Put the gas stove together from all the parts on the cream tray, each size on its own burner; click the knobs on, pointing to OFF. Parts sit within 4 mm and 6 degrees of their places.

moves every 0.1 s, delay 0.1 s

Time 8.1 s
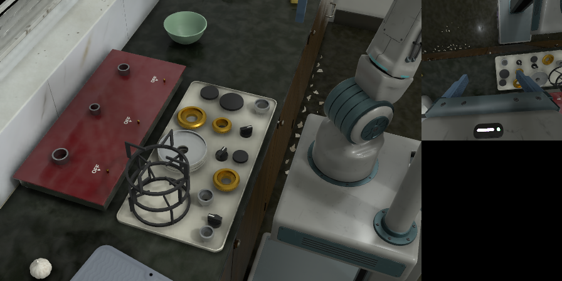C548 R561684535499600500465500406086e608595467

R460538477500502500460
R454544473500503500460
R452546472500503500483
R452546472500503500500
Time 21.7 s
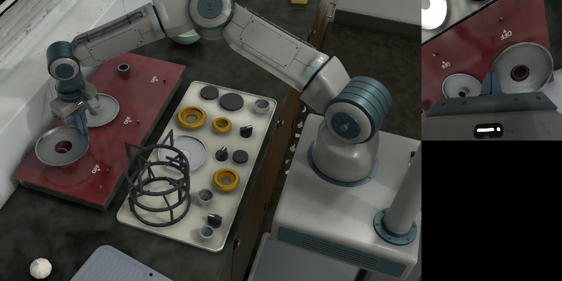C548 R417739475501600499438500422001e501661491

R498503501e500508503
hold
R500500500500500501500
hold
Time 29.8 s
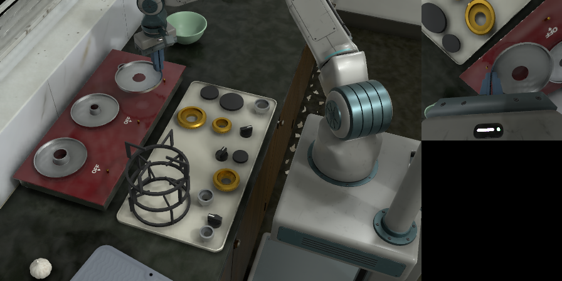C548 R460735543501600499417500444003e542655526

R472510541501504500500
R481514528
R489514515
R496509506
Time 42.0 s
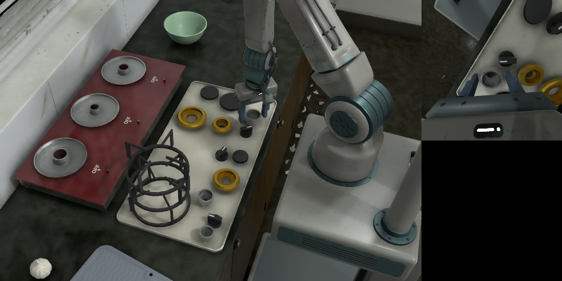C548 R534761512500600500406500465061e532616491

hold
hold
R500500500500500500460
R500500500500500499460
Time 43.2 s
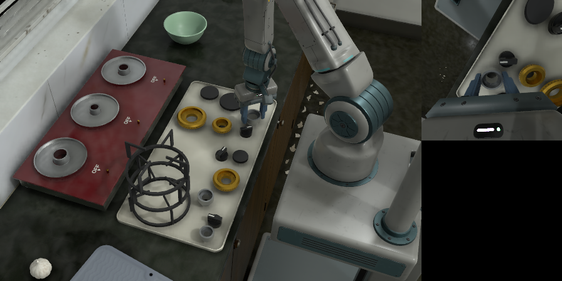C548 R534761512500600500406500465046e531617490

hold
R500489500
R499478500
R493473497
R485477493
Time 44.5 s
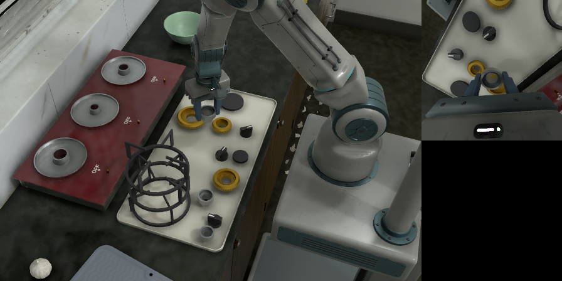C548 R494744496501600500412501452046e515614449

R437490476500490500500e485514472
R436490475500490501500e486516476
R437490476500490501500e485517480
R437489476500489501500e485519484
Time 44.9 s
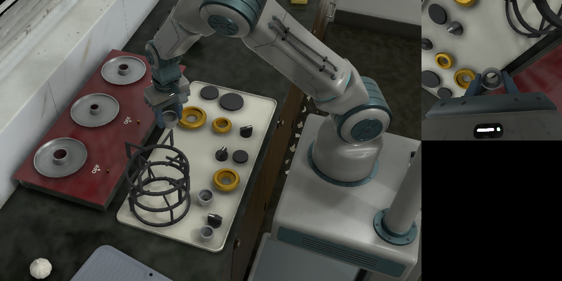C548 R469740486500600500420501440046e509620438

R436489476500489500500e484521487
R437490475500490500500e482525490
R437489475500491501500e481527493
R437490475500492501500
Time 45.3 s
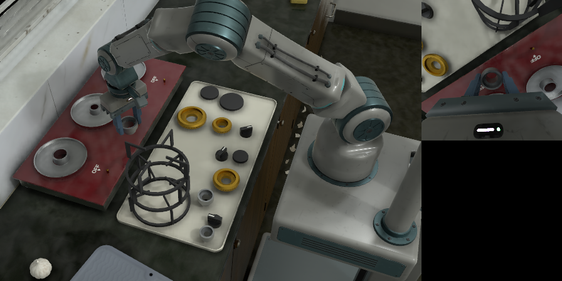C548 R443735476501600500429501429046e502630434

R436493476500493501500
R437497477500494501500
R443504479499496501500
R453509482499497501500
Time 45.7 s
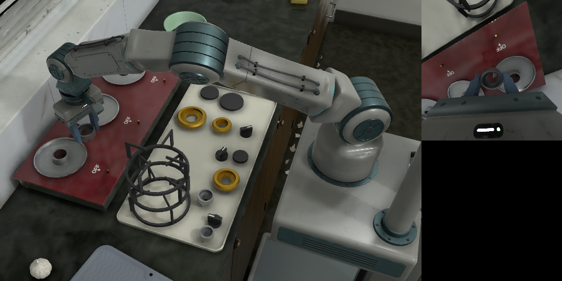C548 R418733466501600500436501423046e493647436

R468513488
R481513493
R492509497
hold
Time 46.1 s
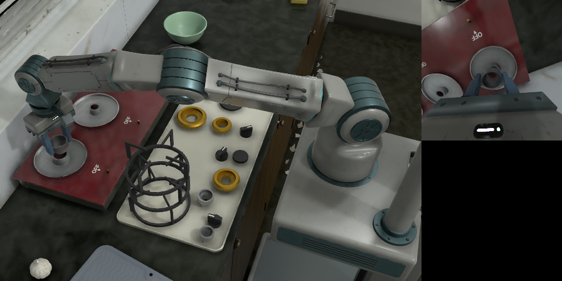C548 R406738461500600500438500422046e488659439

hold
R500499501
hold
hold
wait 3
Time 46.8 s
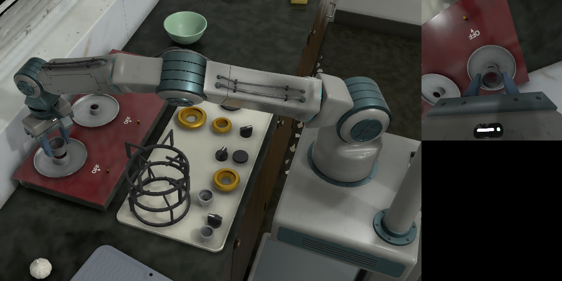C548 R406739462500600500438500422046e488659439

R500499501
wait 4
R501502500
R501505501
R500506501
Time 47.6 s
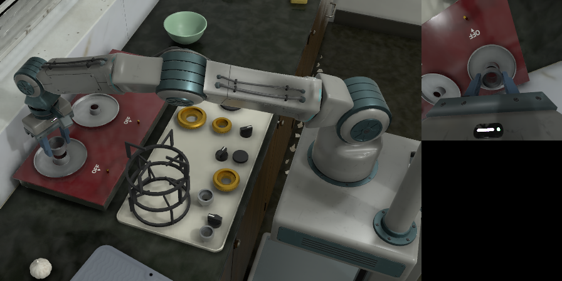C548 R406739462500600500438500422046e488659439

R500505501501500500500
R500505500
R500505499
R500505500
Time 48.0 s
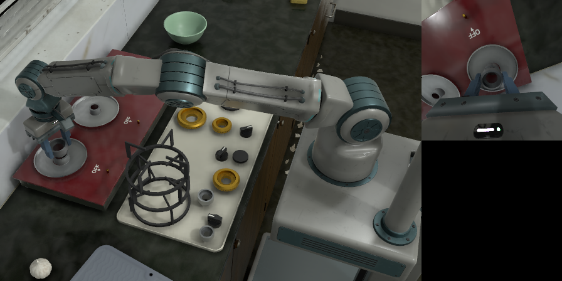C548 R406741462500600500438500422046e488660439

R500505501
R501505500
R500505500
R500505500
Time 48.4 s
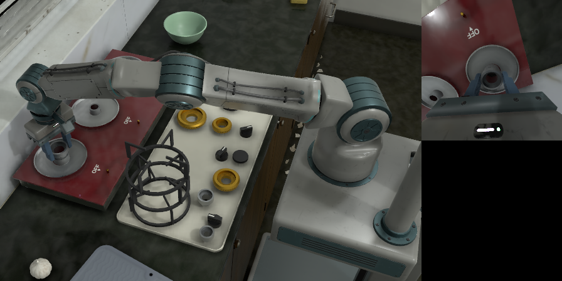C548 R406743462500600500438500422046e488661439

R500505500
R500504500
R500504500
R500503500
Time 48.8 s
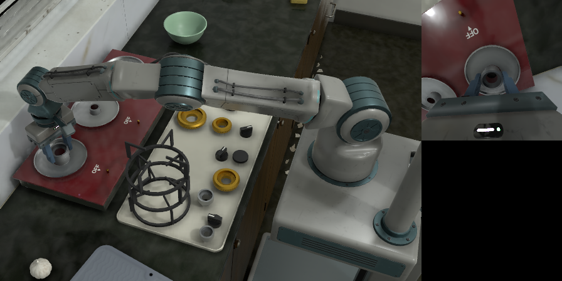C548 R406745462500600500438500422046e488662439

hold
hold
R500500500500500500512
hold
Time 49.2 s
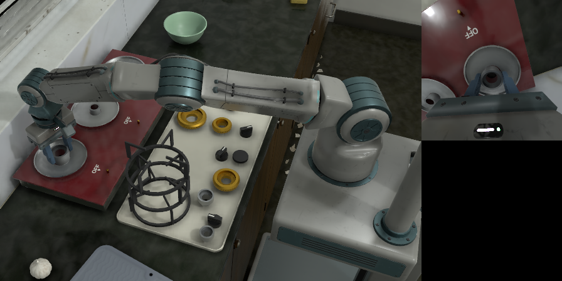C548 R406746462500600500438500422051e488663439

hold
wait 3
R501490500
R501479498
R504474488
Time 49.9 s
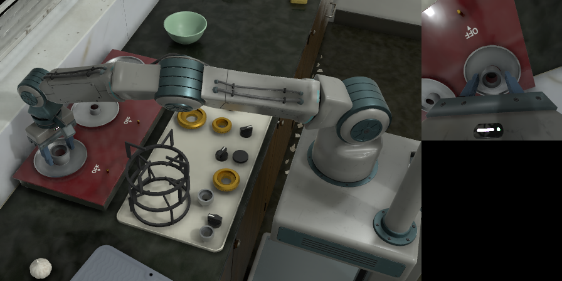C548 R406744462500600500438500422058e488660439

R508479476500499500500
R515486458500494499500e513473466
R522491446500489499497e518470457
R530498439500485500500
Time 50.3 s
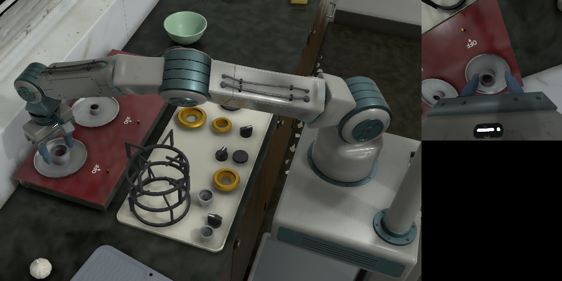C548 R410736450500600500442500419058e493650427

R536504440500482500500
R541507443500479499500
R544508446500477499496
R548508449500476500500
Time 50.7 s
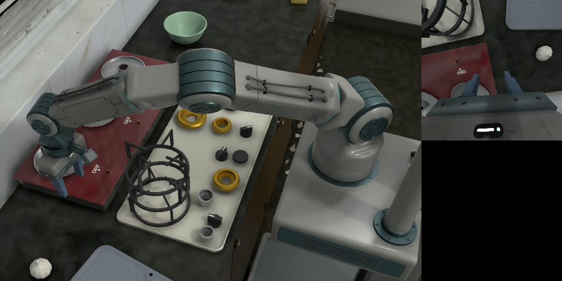C548 R425738426500600500465500406051e503637412

R552508452499476500500e531471476
R556507457500475499500
R559507462500475499500
R562508468500475499500
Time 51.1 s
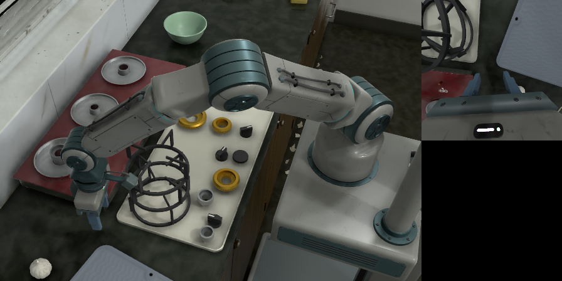C548 R447741408500600501499500400051e516625404

R564508474500476500500
R567508482500477500500
R569508491500479499500e528476502
R568508506500482499500e523478509
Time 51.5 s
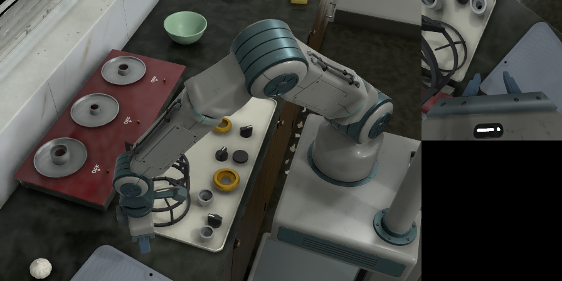C548 R473744398499600500532501405051e528614404

R564508518500484499500e517480516
R553509529500489499500e506485523
R540512533500493499500e496491524
R524514527e488499519
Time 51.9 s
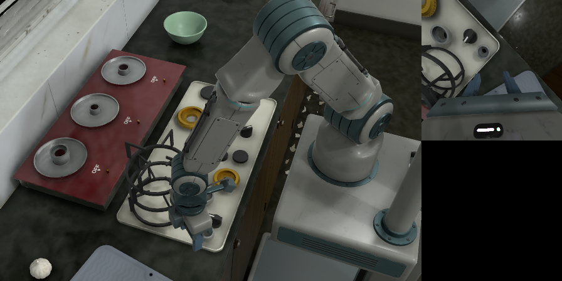C548 R497748406500600500550500413051e531608411

R512514517e486504512
R505509507e490505505
Re496503501
R500500500
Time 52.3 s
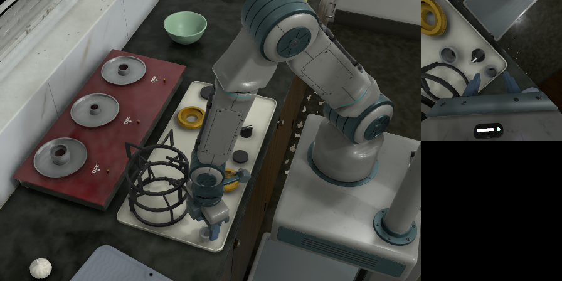C548 R502752412500600500551500414051e527609415

hold
hold
hold
R500508501
R499516502
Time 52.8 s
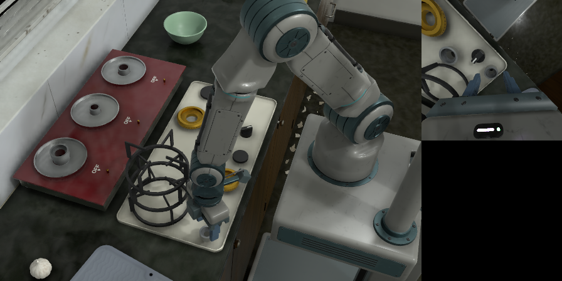C548 R502753412500600501551500414051e527610415

R499519502
R499516501
R500511501
R500507500
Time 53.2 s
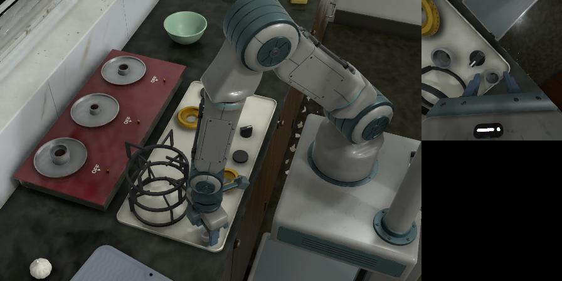C548 R501760413500600501551500414051e520615415

hold
R501501500
hold
R500500500499500500460
R500500500499500500460
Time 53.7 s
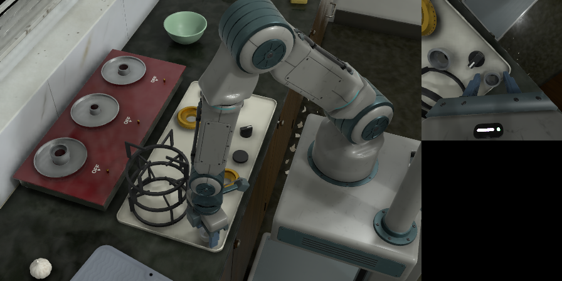C548 R501761413500600501551500414051e519616416

R500500500500500500460
R500500500500500500490
R500500500500500500490
R500500501500500500490
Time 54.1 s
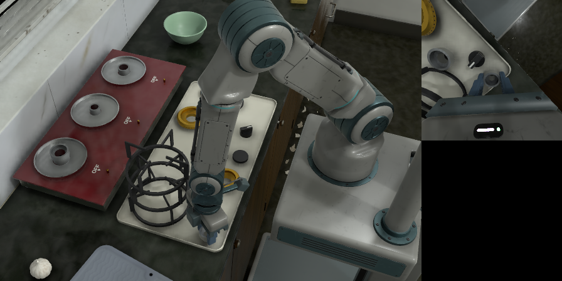C548 R501761413500600500551500414034e519616416

hold
hold
hold
hold
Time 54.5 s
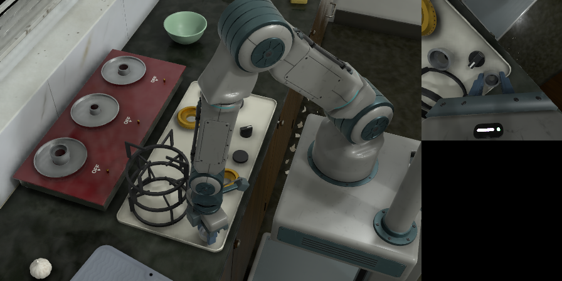C548 R501761413500600500551500414034e519616416

R500487500
R500473500
R501455500
R501447500e553466498
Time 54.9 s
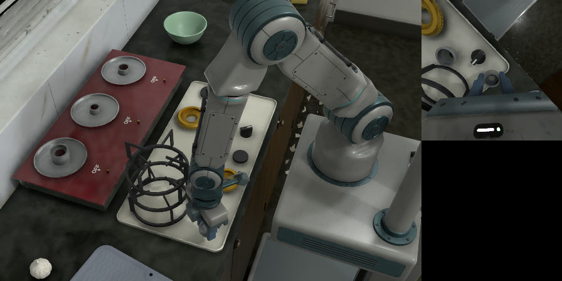C548 R501751413500600500551500414034e528608416

R500448501
R502457504
R503469517
R505478532501501500500
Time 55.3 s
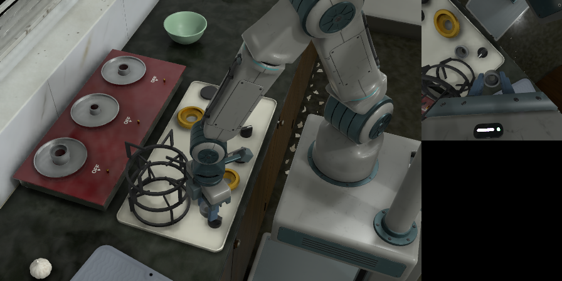C548 R502733415500600500551500414034e545598419

R506487550500502500500
R504493563500503500500
R497499570500505500500
R488501570501505500500
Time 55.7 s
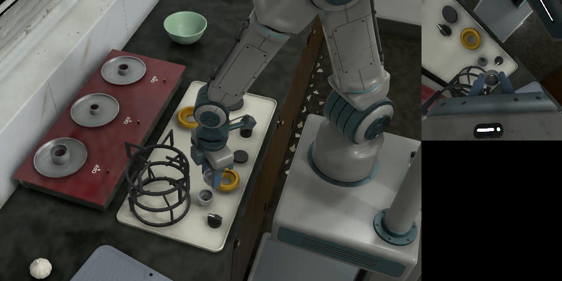C548 R503729438500600499547499412034e547595431

R476502566501506500500
R467502562501506500500e467513516
R456503556501507500500e462518513
R448502549501507500500e460522513
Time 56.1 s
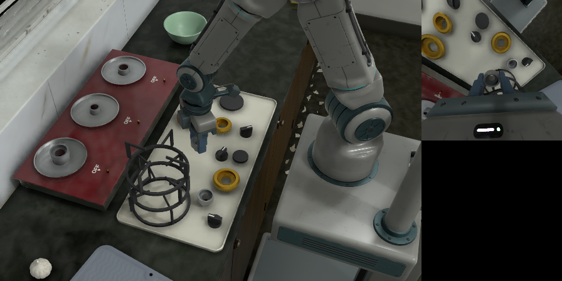C548 R491730463500600500540500408034e535600439

R442502542500507500500e459526512
R439501537500507501500
R437502533500507501500
R436502531501506501500
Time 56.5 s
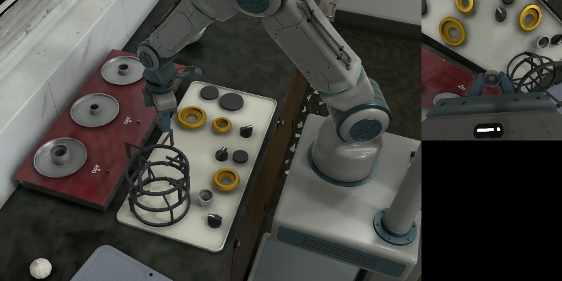C548 R466731479500600500530500405034e519611444

R435503530501506500500
R435503530500506500500
R436503532500505501500
R439503535500504501500e467551524
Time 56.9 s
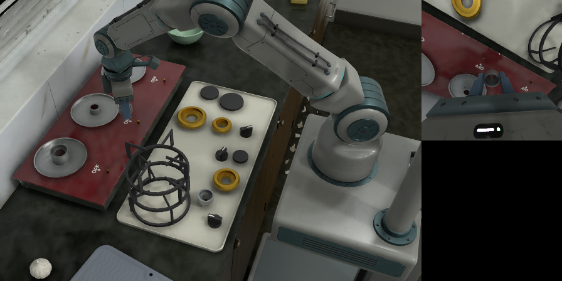C548 R440732492501600500523500403034e503628452

R447506535500503501500
R456511532500502501500
R471514524
R484514515
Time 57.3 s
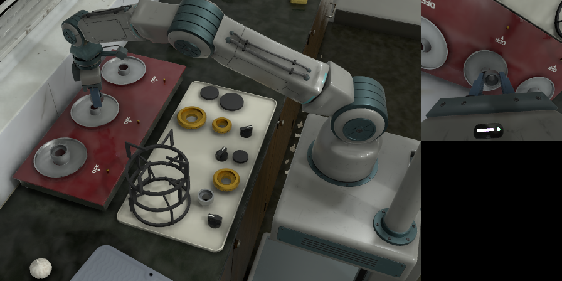C548 R423736504501600500520499402034e494648463

R493509505
hold
hold
R500499500
hold
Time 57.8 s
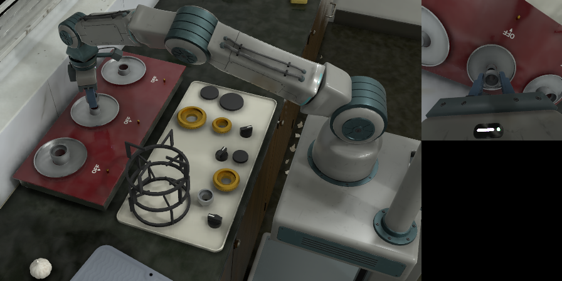C548 R421739506500600500520500402034e493652464

hold
R500501501
R500503501
R500505501
R500506501
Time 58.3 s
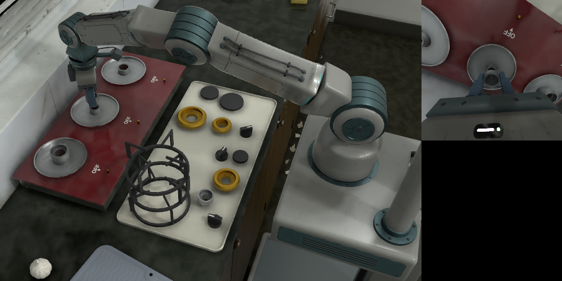C548 R421739506500600500520500402034e493652465

R500506500
R500506500
R500506500
R500505500
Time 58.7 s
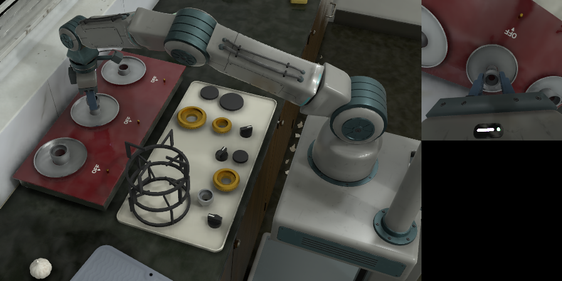C548 R421742506500600500520500402034e492654465

R500505500
R500505500
R500506500
R500506500
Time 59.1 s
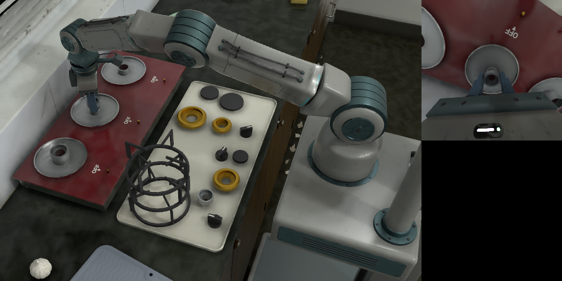C548 R421744506500600500520500402034e492655465

R500505500
hold
hold
hold
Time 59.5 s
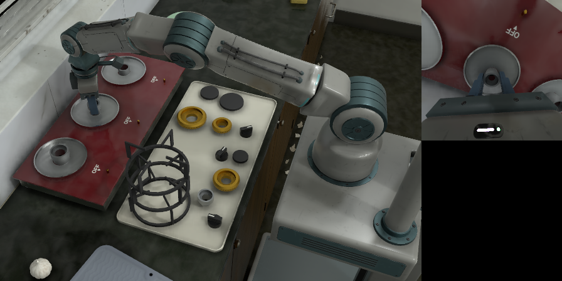C548 R421746506500600500520500402034e492656465

R500500500500500500512
hold
hold
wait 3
R501490500
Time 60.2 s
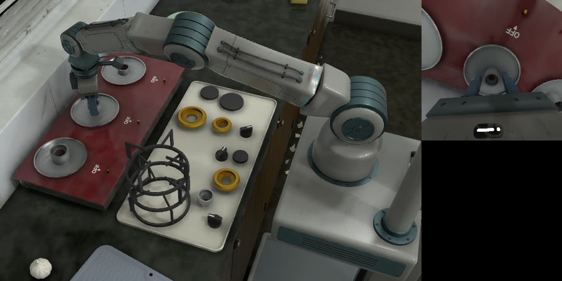C548 R421746506500600500520500402046e492656465

R504480500
R515476500501501500500
R529480500500502500506
R547486500500506500500e519453485
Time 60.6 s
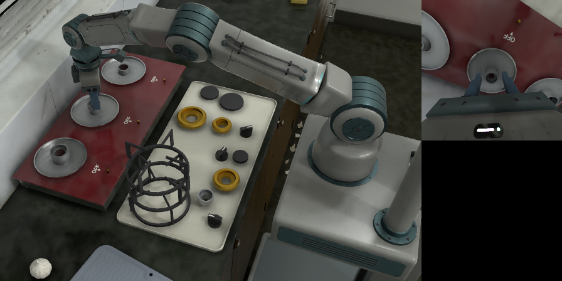C548 R426738506500600500519500402052e495646463

R561492501500509500509e523451484
R569502499500512500500
R570509500500514500509
R571515500499516499500
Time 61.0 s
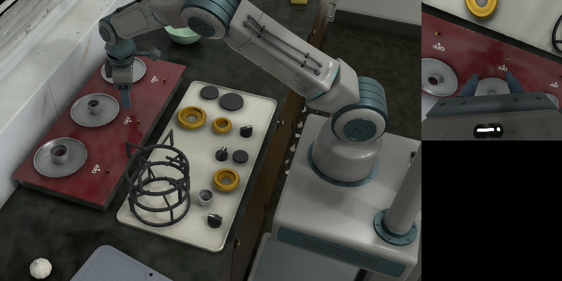C548 R452738506499600500503500400070e505627458

R571517500499516499500
R570518499500516499500e518480503
R570518499500515499500e517483506
R570517500500514500500e517485512
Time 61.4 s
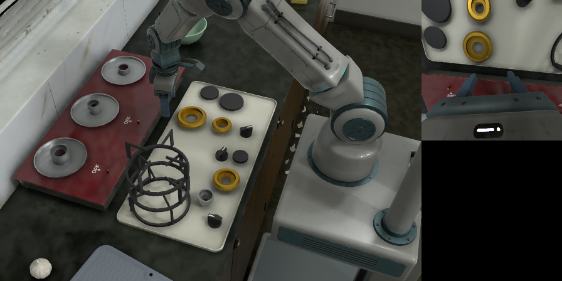C548 R480745506500600500481500402070e513619460

R568517500500513500500e518487519
R562516500500510500500e518490523
R553516500500506499500
R537515500
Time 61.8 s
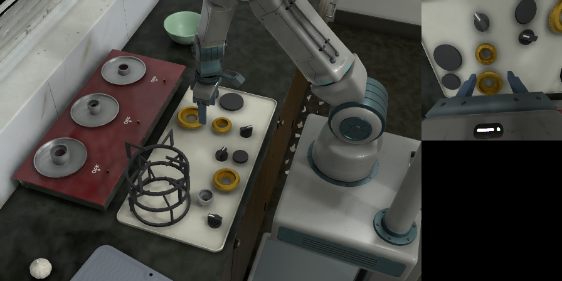C548 R505751506500600501467500406070e520614469

R522514500
R509510500
hold
hold
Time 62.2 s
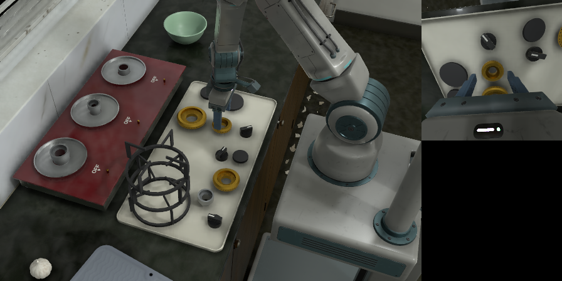C548 R511755506500600501467501406070e522615474

hold
R500507499
R500515498
R500518499
